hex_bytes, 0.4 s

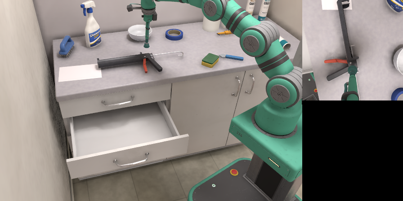R -16 792 1383, -4 99 13, -27 -13 95, 40. Camera 1713, 1 65 76, 100 -1 0

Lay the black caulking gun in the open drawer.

809801A268077FB800FFF
